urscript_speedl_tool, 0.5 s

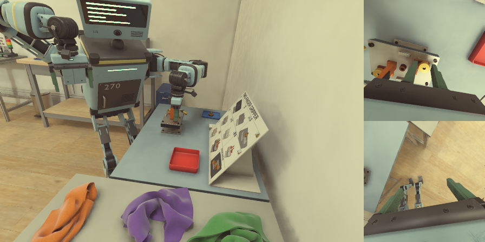R -408 238 727, 0 100 0, -80 0 -60, 110. L -2 429 901, 0 100 0, -10 0 -99, 34. Base. Camera 531, 3 45 89, 100 -7 0

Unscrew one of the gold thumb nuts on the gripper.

speedl(in_tool([0.000, 0.000, 0.000, 0.00, 0.00, 0.00]), a=5) # right
rq_move(0) # right
speedl(in_tool([0.000, 0.000, 0.000, 0.00, 0.00, 2.03]), a=5) # left
rq_move(181) # left
set_base([0.000, 0.000, 0.000])
